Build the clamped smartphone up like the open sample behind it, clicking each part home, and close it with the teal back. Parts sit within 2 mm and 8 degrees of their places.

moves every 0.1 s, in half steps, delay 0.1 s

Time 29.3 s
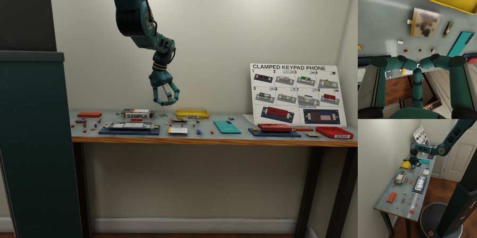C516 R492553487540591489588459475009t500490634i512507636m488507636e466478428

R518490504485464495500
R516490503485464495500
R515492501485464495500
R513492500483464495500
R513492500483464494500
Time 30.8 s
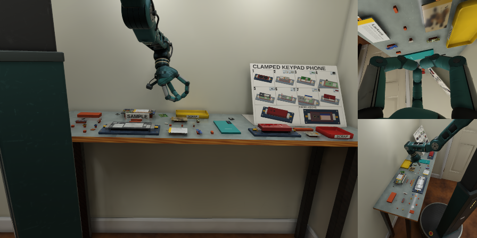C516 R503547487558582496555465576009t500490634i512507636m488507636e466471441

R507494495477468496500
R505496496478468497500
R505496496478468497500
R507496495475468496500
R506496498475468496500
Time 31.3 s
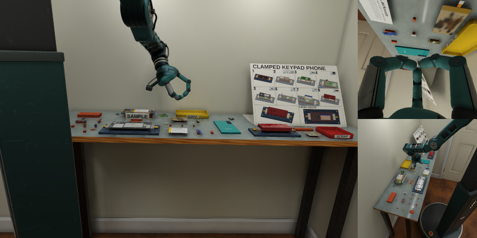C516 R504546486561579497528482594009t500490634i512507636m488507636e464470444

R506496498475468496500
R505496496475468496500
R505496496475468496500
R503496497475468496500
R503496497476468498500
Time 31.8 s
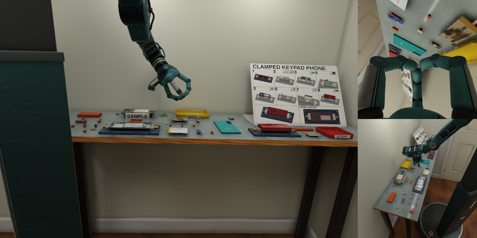C516 R506545485564577498498504600009t500490634i512507636m488507636e462469446

R503498497474468499500
R503498497475472496500
R504498499484482497500
hold
hold
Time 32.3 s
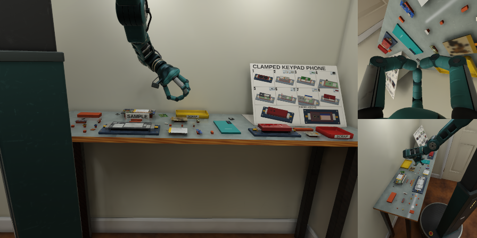C516 R507544484566575499473525593009t500490634i512507636m488507636e460469446

hold
R501498497491488499500
R501498497478474497500
R501498496473468497500
R501496497473470497500
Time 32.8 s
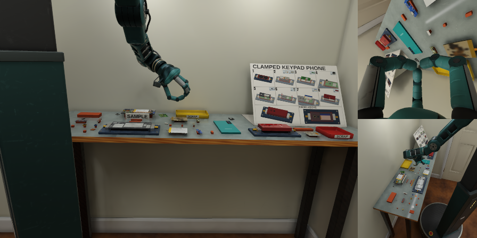C516 R507544484566575499465532588009t500490634i512507636m488507636e460470445

R503498497473470497500
R503498497473470497500
R502498495473470497500
R501498496473470497500
R501498496473470497500
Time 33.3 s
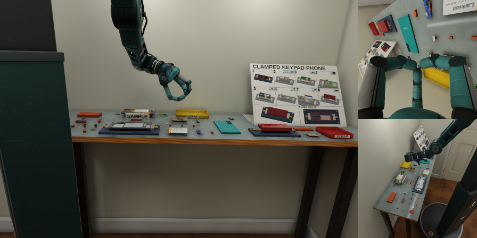C516 R508543483568573500444553564009t500490634i512507636m488507636e458473440

R501498496471470498500
R501498496470468498500
R502498495470466498500
R502498493467464497500
R502498493467464497500
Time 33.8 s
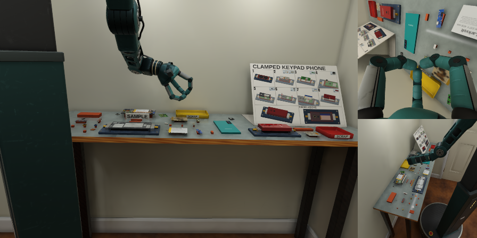C516 R508542482569572500431567529009t500490634i512507636m488507636e456477431

R501498496473472497500
R501500496482480498500
hold
hold
R501498502500500500500
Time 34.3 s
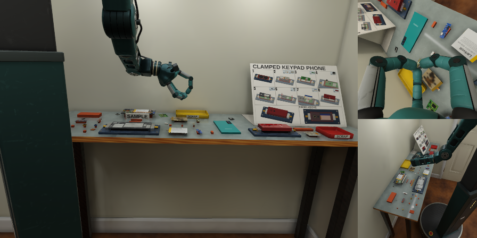C516 R508542480571571501429571499009t500490634i512507636m488507636e456480423

hold
hold
R500502500
R500508500e500508500
R500522500e499522498
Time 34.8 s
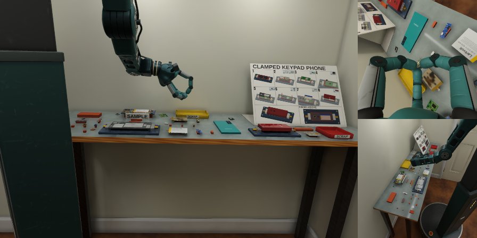C516 R508542481571571501429571498009t500490634i512507636m488507636e456480423

R500536500e499536498
R500548500e499542504
R500554500e499542509
R500550500e500540506
R500544500e500540500
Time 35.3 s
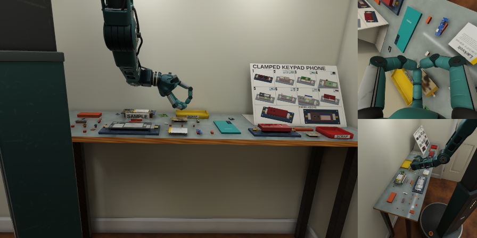C516 R508554481571571501429571498009t500490634i512507636m488507636e456489424

R500540500e499542498
R500540500e499544498
R500540500e499544498
R500540500e499544498
R500538500e500544494
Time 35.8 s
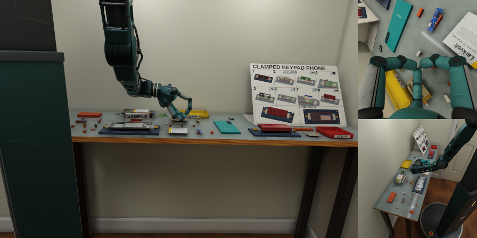C516 R508565481571571501429571499009t500490634i512507636m488507636e456500424

R500526500e500542489
R500512500
R500502500
hold
hold
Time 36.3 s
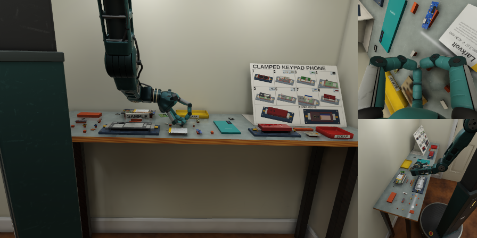C516 R508569481571571501429571499009t500490634i512507636m488507636e456508423

hold
R500504500
R500508500
R498510501
R498510501502498499500
R499510498
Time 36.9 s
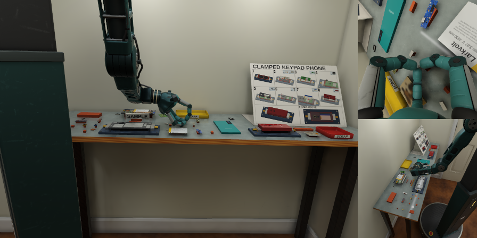C516 R508571481571571501429571499009t500490634i512507636m488507636e456507424

R499510498
R496506499
R494502500
hold
R496500501
